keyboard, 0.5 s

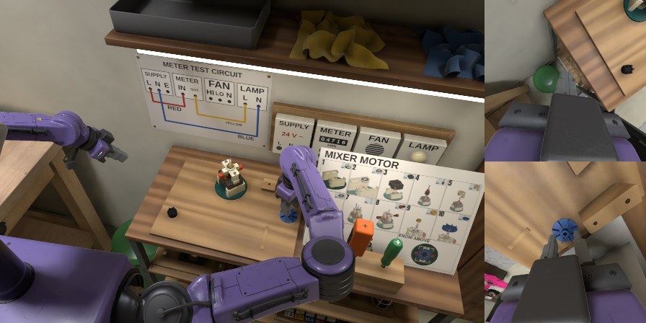R 148 891 615, 0 100 0, 71 0 71, 32. L -372 820 755, 45 84 29, 53 0 -85, 0. Base. Camera 947, 0 74 67, 100 0 0

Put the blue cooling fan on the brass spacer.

R> f15 s1
